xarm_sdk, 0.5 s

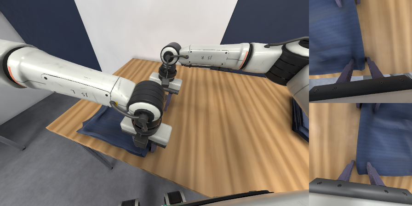R 503 -90 23, 0 11 -99, 46 88 10, 50. L 314 0 18, 10 7 -99, -46 -88 -11, 50. Base. Head -8 45. Camera 150 -11 410, 70 -10 -71, -14 -99 0
right.set_servo_cartesian([503.3, -89.8, 23.5, 174.1, -2.8, 153.0])
right.set_gripper_position(333)
left.set_servo_cartesian([314.4, 0.2, 18.2, -173.8, -3.0, -27.7])
left.set_gripper_position(335)
base.move(0.0, 0.0, 0.0)
head.move(-8.1, 45.1)

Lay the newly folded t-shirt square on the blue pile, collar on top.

right.set_servo_cartesian([503.3, -89.6, 15.0, 174.2, -3.2, 153.0])
left.set_servo_cartesian([315.0, -0.2, 15.5, -173.9, -3.0, -27.6])
